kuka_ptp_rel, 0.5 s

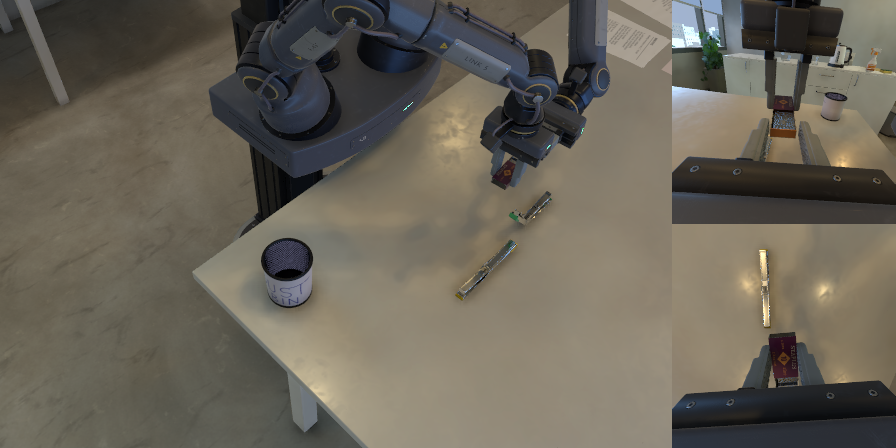R joints -20 43 8 89 -27 61 128, 478 -25 956, 0 0 -100, -100 -9 0, 30. L joints 34 55 27 103 53 54 35, 469 48 950, 9 -99 -11, -100 -9 0, 36. Torso joints 522. Base. Camera 864 -846 1923, -43 43 -79, 71 70 0

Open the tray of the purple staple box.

R: PTP_REL {A1 0.01, A2 -0.01, A3 0.00, A4 -0.07, A5 0.01, A6 0.07, A7 -0.05}
R: GRIP(25.5)
L: PTP_REL {A1 -2.13, A2 -1.16, A3 -0.39, A4 0.64, A5 -0.04, A6 -2.93, A7 1.28}
L: GRIP(28.7)
